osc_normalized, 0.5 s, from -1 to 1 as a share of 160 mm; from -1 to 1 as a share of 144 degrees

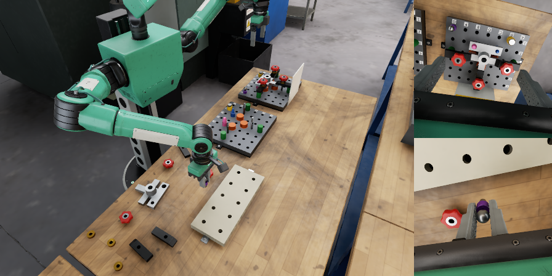R 652 -260 70, 1 0 -100, 12 -99 0, 19. L 386 452 286, 0 0 -100, -18 98 0, 110. Base. Camera 1070 -683 824, -50 54 -67, 75 66 -4

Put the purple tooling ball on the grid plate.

[-0.427, 0.531, 0.078, 0.000, 0.000, 0.000, 1.00, -0.001, 0.002, -0.001, 0.000, 0.000, 0.000, -1.00, 0.000, 0.000, 0.000]
